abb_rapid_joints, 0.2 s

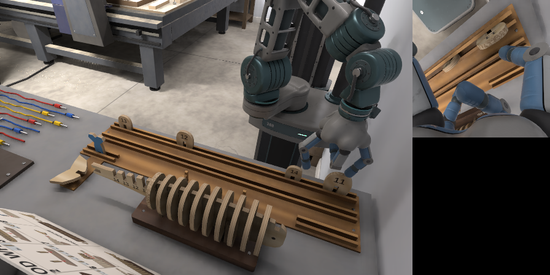R joints 19 -75 0 124 1 56 40, 384 186 111, 1 -1 -100, 97 26 1, 84, tips 0 -126 136, 50 0 158, 0 -23 98, -50 0 158. Torso joints 583. Base. Camera 950 130 578, -69 -35 -63, -47 88 3
MoveAbsJ [19.4,-75.5,-0.2,123.9,1.1,56.3,40.3], vmax, fine, tool0;
g_MoveTo 83.7;
Set_thumb [0.0,-125.9,135.8];
Set_index [49.9,0.0,157.8];
Set_middle [0.0,-23.3,98.4];
Set_ring [-49.7,0.0,158.0];
Set_torso [583.5];
Set_base [0.0,0.0,0.0];

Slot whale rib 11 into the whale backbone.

MoveAbsJ [14.7,-76.9,1.1,124.2,0.2,55.0,54.7], vmax, fine, tool0;
g_MoveTo 83.5;
Set_thumb [0.0,-126.0,135.7];
Set_index [49.8,0.0,157.8];
Set_middle [0.0,-23.7,98.9];
Set_ring [-49.7,0.0,157.9];
